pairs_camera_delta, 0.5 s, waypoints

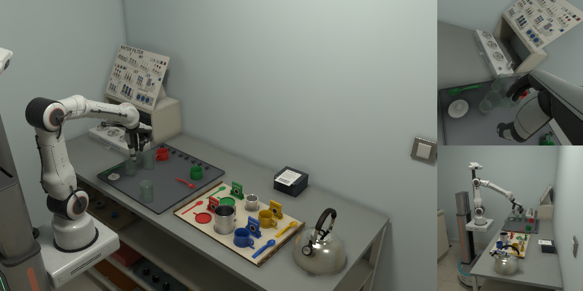R -390 33 1973, 1 88 48, 6 -47 88, 72, tips 21 20 177, 34 113 178, 9 113 178, -14 57 94, -30 56 84. Base. Camera 1113, -1 -88 -48

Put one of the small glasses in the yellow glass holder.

position x=-47 y=-4 z=+26 rotation rx=+0.5 ry=-2.5 rz=-0.9 grip=-1 thumb thumb_x=+0 thumb_y=+0 thumb_z=+0 index index_x=+0 index_y=+0 index_z=+0 middle middle_x=+0 middle_y=+0 middle_z=+0 ring ring_x=+0 ring_y=+0 ring_z=+0 little little_x=+0 little_y=+0 little_z=+0 | base forward=+0 left=+0 turn_left=-0.1
